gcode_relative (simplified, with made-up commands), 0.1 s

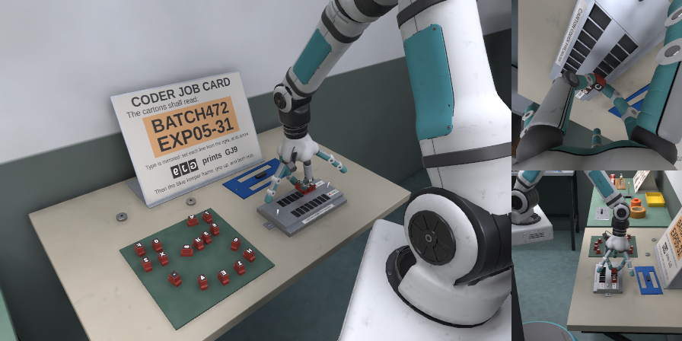R 371 -349 63, -17 -12 -98, 74 -67 -5, 84, tips 0 -17 148, 112 -36 129, 9 14 148, -69 95 129, -112 -36 129. Camera 174 427 604, 33 -77 -55, -90 -43 6

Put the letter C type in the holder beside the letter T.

G91 G1 X0.6 Y-0.4 Z-2.7 A0.0 B0.0 C0.0 S81.0
